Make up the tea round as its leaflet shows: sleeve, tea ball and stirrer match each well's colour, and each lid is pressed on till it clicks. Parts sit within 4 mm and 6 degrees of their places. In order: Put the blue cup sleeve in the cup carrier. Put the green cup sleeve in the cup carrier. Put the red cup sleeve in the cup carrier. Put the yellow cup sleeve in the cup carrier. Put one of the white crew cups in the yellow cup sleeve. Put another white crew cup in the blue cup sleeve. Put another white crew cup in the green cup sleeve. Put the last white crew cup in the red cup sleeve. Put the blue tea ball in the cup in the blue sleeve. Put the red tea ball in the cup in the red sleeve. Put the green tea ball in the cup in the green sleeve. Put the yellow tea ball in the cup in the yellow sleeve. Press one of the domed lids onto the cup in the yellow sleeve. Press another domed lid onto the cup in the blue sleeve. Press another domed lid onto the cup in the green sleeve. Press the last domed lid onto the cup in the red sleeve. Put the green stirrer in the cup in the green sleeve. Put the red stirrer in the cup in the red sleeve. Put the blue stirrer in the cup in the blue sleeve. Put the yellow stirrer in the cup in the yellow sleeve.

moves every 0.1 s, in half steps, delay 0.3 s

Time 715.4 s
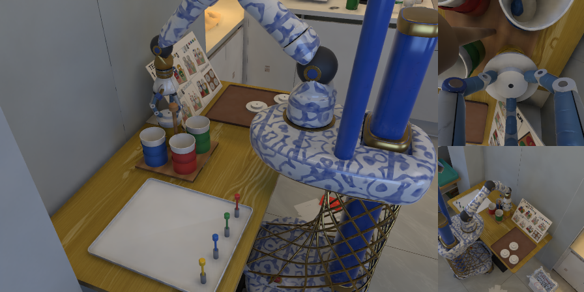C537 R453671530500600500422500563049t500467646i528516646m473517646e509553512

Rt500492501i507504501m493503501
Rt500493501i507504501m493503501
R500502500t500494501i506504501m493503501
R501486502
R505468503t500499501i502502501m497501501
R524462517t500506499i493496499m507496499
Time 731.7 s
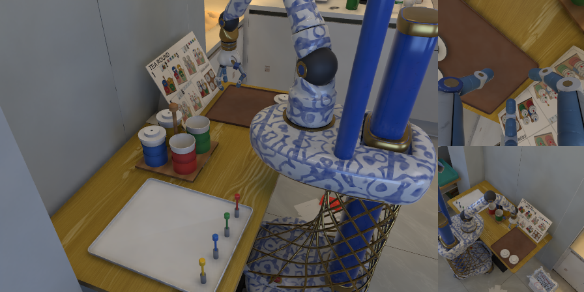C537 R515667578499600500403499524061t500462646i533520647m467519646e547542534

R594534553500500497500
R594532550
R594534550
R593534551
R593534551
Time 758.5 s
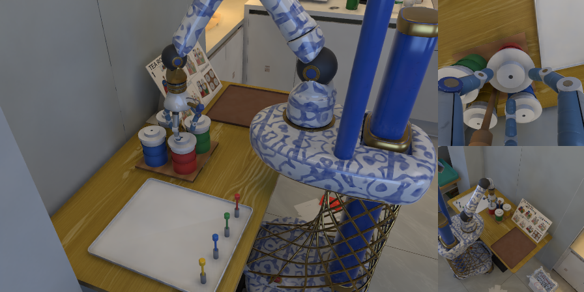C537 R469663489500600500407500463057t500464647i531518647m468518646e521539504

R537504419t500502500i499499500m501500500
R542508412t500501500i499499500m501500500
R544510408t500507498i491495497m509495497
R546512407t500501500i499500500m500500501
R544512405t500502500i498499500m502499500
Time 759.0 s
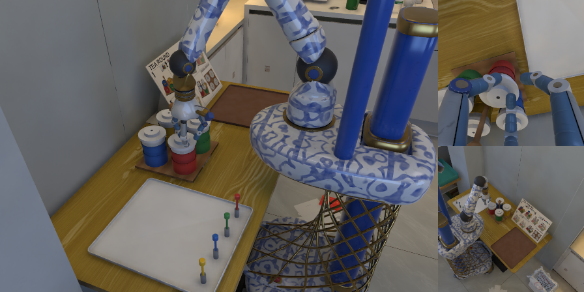C537 R477663472500600501407500463034t500475646i521512646m478513646e522536493

R546514407497500500500t500506498i492496497m507496497
R546516407t500499501i502501501m499500501
R544516408
R543516409t500495502
R539518415
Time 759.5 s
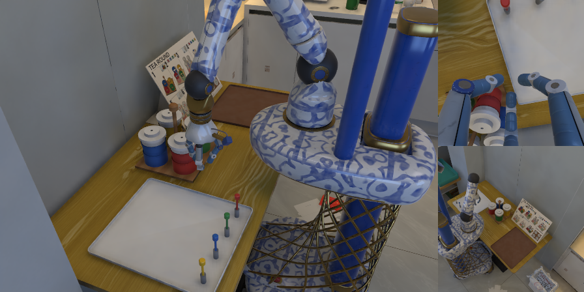C537 R490666447500600500407500463019t500482645i514509644m485509644e521536478

R538520423
R533520435
R526518446
R518520462
R513520474
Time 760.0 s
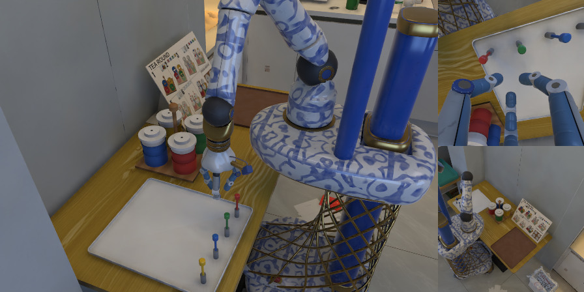C537 R501671424500600500407500463030t500477647i520511646m480511647e520540462

R507512487
R502504496
hold
hold
R500510503
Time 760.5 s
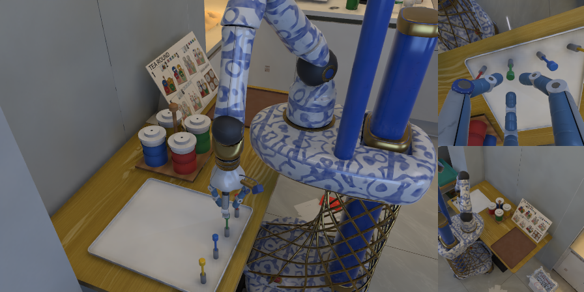C537 R505676416500600500407500463030t500477647i520512646m480511647e520543455

R499522506
R498530504
R498532501
R500526500
R500520500e490514490
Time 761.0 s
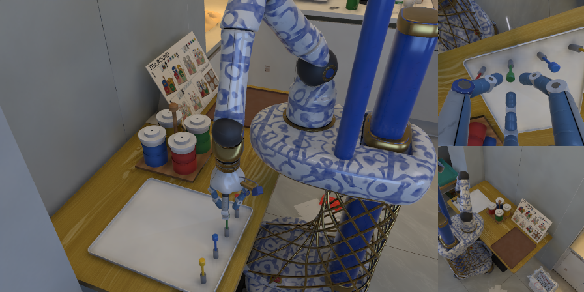C537 R504679417500600500407500464030t500477647i520512646m480511647e518545454

R500512500
hold
hold
hold
Rt500505500i496498500m505498500
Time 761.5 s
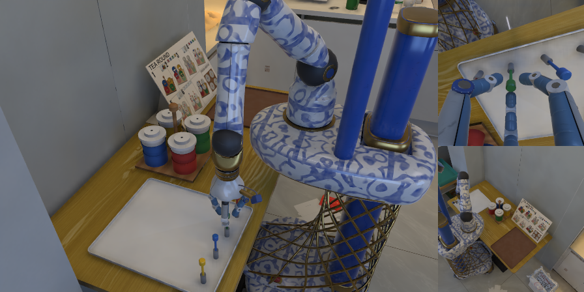C537 R504685417500600500407500464030t500477647i520512646m480511647e516549451

hold
Rt500505500i496498500m505497500
Rt500505500i496498500m505497500
Rt500505500i496498500m505497500
Rt500505500i496497500m505497500
Rt500505500i496497500m505497500
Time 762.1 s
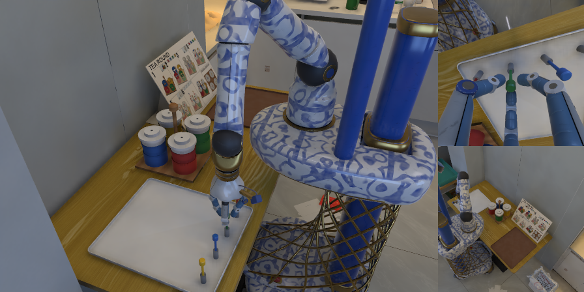C537 R504684417500600500407500464020t500483647i516510646m485509647e516548451

Rt500503498i496498498m504497497
Rt500507495i490494494m510494493
Rt500512493i484491490m516491489
R500492500t500513493i484491490
R500480500t500512494
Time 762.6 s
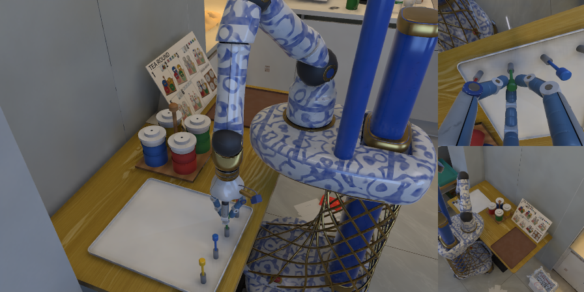C537 R504684417500600500407500464012t500487647i513508647m488507647e516548451

R501472502
R501472502
R500468500
R500462503
R497456518500502500500
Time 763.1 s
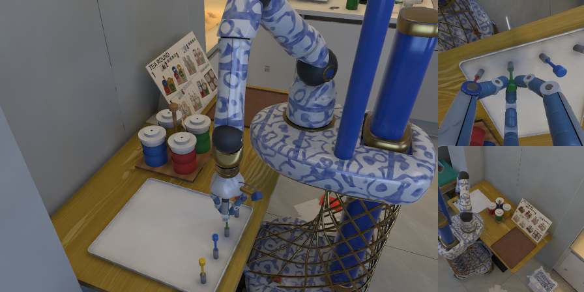C537 R504680417500600500407500463011t500487646i512507646m489506646e518545454

R491456540500504500500
R485458561500508500500
R483460581502510499500
R480462593502510499500
R478462600502512499500
